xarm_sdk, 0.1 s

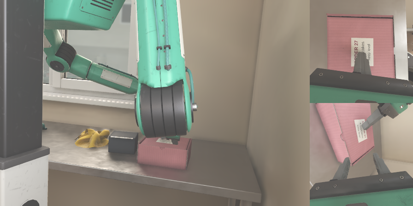R 459 -213 927, 80 18 -58, 56 12 82, 59. L 558 -121 883, 2 -47 -88, -100 -3 0, 0. Base. Camera -540 -558 1187, 91 40 -14, 41 -91 7
right.set_servo_cartesian([459.2, -213.3, 927.5, 125.2, -0.4, 102.5])
right.set_gripper_position(454)
left.set_servo_cartesian([557.6, -120.6, 882.8, -180.0, -28.0, -88.1])
left.set_gripper_position(0)
base.move(0.0, 0.0, 0.0)

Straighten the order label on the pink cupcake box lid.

right.set_servo_cartesian([433.9, -233.7, 947.9, 124.9, -0.4, 102.4])
right.set_gripper_position(466)
left.set_servo_cartesian([550.3, -114.0, 874.2, -180.1, -28.3, -88.1])
left.set_gripper_position(4)
base.move(0.1, 0.1, 0.0)
